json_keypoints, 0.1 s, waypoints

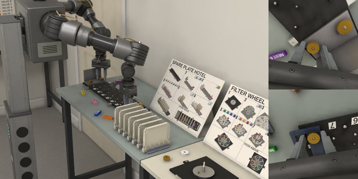R 436 -217 44, 0 0 -100, -14 99 0, 38. L 451 266 45, 0 0 -100, -75 67 0, 39. Base. Camera -340 -2093 947, 37 85 -37, 92 -40 0
{"right": {"points": [435.6, -216.8, 163.7, 439.9, -245.8, 43.7, 431.6, -188.4, 43.6]}, "left": {"points": [450.8, 265.8, 164.5, 428.7, 285.6, 44.6, 472.5, 246.4, 44.5]}, "base": [0.0, 0.0, 0.000]}

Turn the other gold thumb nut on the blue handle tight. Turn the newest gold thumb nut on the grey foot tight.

{"right": {"points": [435.6, -217.0, 163.6, 439.8, -245.8, 43.6, 431.8, -188.4, 43.6]}, "left": {"points": [451.0, 264.9, 164.8, 429.6, 284.6, 44.8, 472.3, 245.6, 44.7]}, "base": [0.1, 0.0, 0.000]}
